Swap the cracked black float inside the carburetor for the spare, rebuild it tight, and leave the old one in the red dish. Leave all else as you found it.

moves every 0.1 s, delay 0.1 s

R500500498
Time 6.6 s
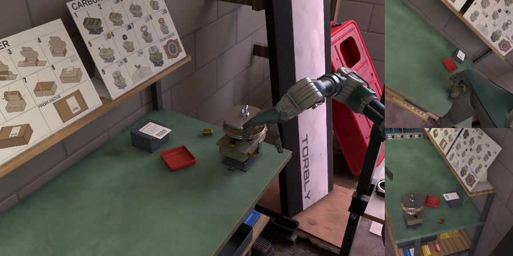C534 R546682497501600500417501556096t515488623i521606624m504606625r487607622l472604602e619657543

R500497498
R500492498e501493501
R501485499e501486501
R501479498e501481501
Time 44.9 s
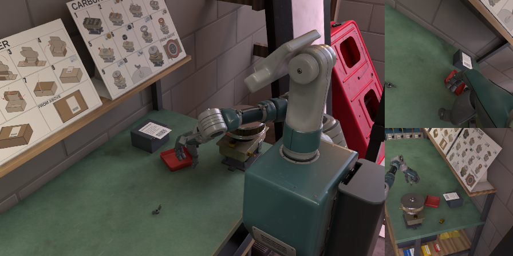C534 R490709515500600500434500575047t515516624i523578625m506578625r490540566l479539559e579669530

R536476532500497500500
R536476531500497500500
R536476531501497500500
R537476532501497500500
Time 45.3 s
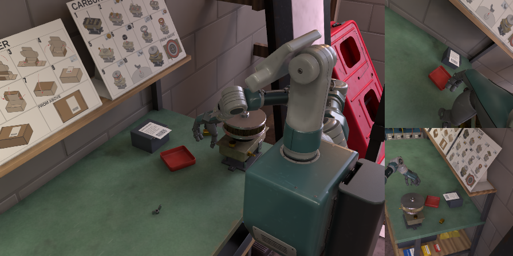C534 R506699529500600500431500572047t515516624i523578625m506578625r490540566l479539559e602657527

R537477532500497500500
R536477532500497500500
R536476532500497500500
R536476531500498499500
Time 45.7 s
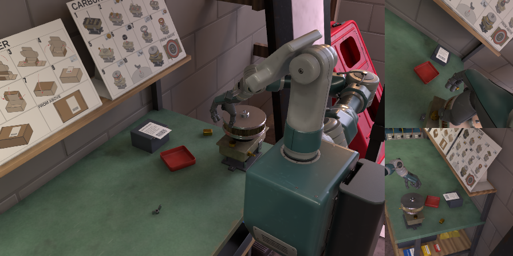C534 R521689544500600500427500569047t515516624i523578625m506578625r490540566l479539559e620647519

R536477531500498499500
R535478531501497500500
R530486526501497500500
R518503514
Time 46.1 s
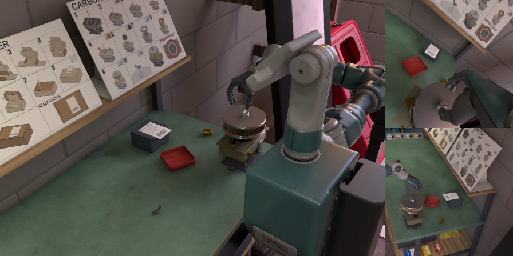C534 R537679558500600500425500566047t515516624i523578625m506578625r490540566l479539559e630641511

R507514504e505501496
R502510500
R500502499
hold
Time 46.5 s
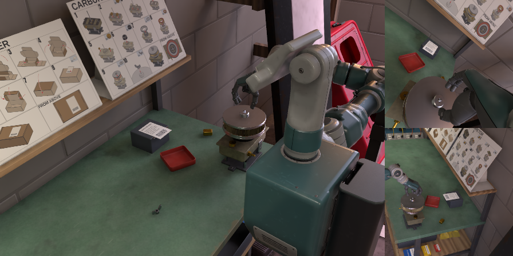C534 R540683561500600500424500565047t515516624i523578625m506578625r490540566l479539559e633640509

hold
R500506498
R499512498
R499514498
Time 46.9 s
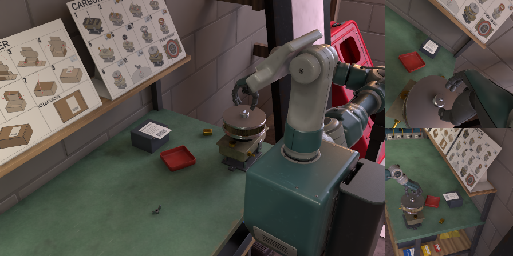C534 R540685561500600500424500565047t515516624i523578625m506578625r490540566l479539559e633640509

R500514499
R500514498
R500512498
R500507498
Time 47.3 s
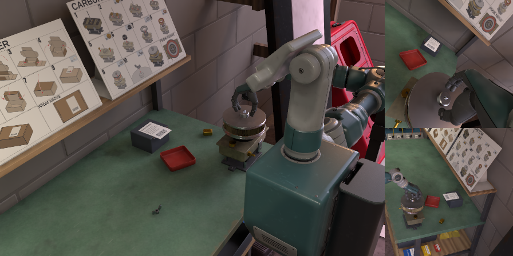C534 R540691561500600500424500565047t515516624i523578625m506578625r490540566l479539559e633640509

hold
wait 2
Rt500504500i500495500m500495500
hold
Rt500504500i500495500m500495500
